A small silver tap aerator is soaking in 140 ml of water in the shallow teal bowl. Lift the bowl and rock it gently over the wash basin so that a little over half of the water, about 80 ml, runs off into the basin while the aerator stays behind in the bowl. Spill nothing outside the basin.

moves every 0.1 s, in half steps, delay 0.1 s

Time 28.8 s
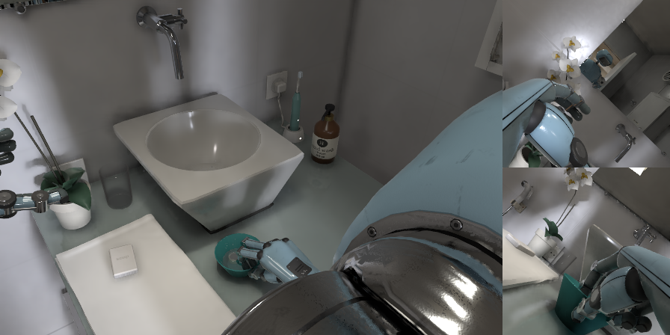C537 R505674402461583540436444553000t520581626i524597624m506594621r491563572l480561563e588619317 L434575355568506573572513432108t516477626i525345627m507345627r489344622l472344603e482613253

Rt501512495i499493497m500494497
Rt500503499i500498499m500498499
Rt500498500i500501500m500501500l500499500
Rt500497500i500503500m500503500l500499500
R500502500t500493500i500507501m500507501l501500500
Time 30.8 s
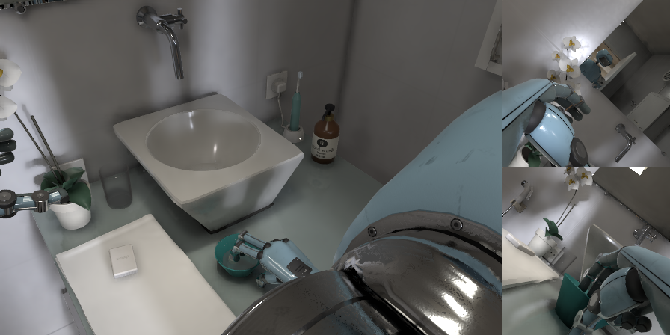C537 R505674402461583540436444553059t516552628i526627627m507627627r491563572l480561563e588619316 L434575355568506573572513432108t516477626i525345627m507345627r489344622l472344603e482613253

R510474490
R513464487
R516454487
R517444482500498500500
R515438481
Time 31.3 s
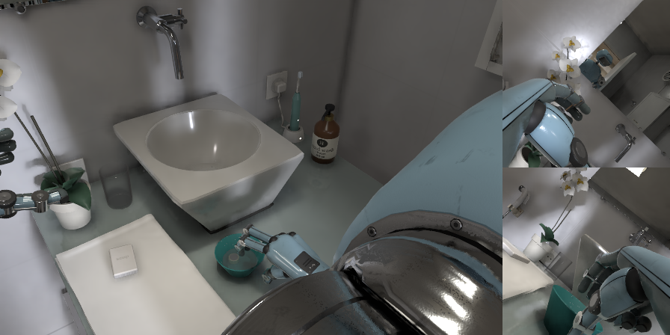C537 R508666399462583540436445553060t516551628i526627627m507627627r491563572l480561563e596619312 L434575355568506573572513432108t516477626i525345627m507345627r489344622l472344603e482613253

R515434486
R512436489
R510446490
R507460493
R504474498
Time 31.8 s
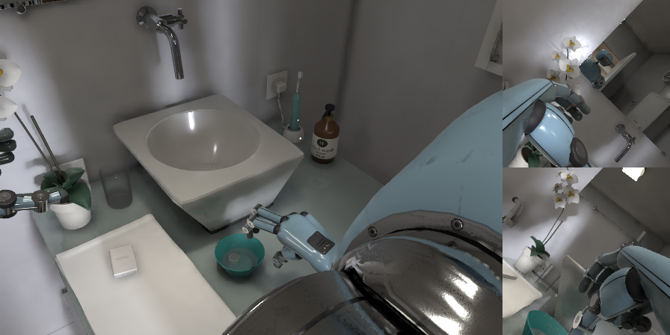C537 R511649395461583539435445553060t516551628i526627627m507627627r491563572l480561563e611616312 L434575355568506573572513432108t516477626i525345627m507345627r489344622l472344603e482613253

R501484498
hold
R500498500
hold
hold
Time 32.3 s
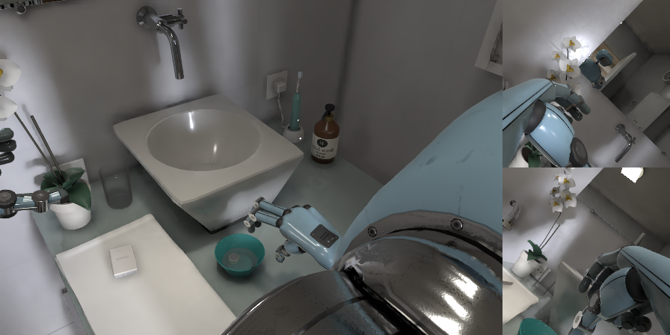C537 R512645394461583540436445553060t516551628i526627627m507627627r491563572l480561563e613615313 L434575355568506573572513432108t516477626i525345627m507345627r489344622l472344603e482613253

hold
hold
hold
hold
hold
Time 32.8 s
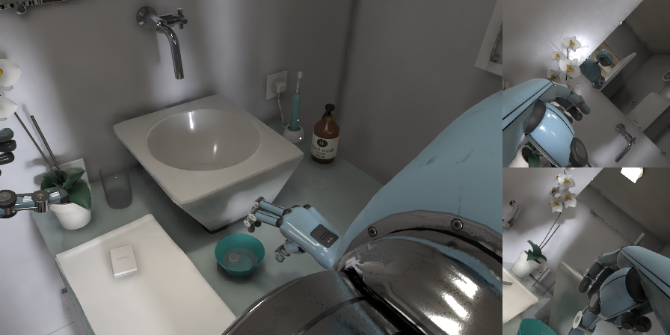C537 R512645395461583540436445553060t516551628i526627627m507627627r491563572l480561563e613615313 L434575355568506573572513432108t516477626i525345627m507345627r489344622l472344603e482613253

hold
hold
hold
hold
hold
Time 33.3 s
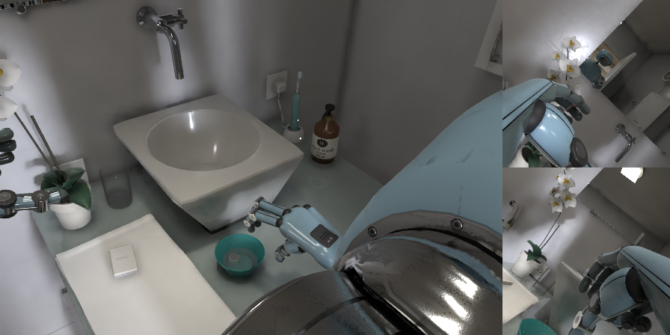C537 R512645395461583540436445553060t516551628i526627627m507627627r491563572l480561563e613615313 L434575355568506573572513432108t516477626i525345627m507345627r489344622l472344603e482613253

hold
hold
hold
hold
hold
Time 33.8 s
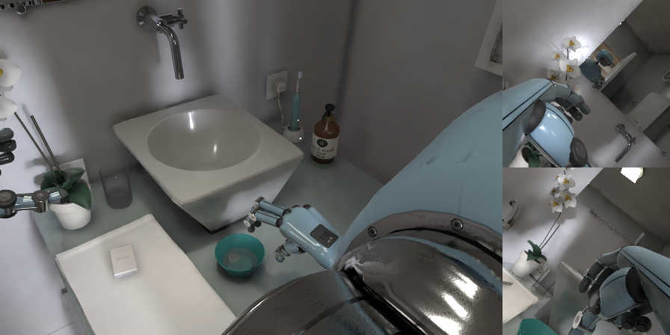C537 R512645395461583540436445553060t516551628i526627627m507627627r491563572l480561563e613615313 L434575355568506573572513432108t516477626i525345627m507345627r489344622l472344603e482613253

done
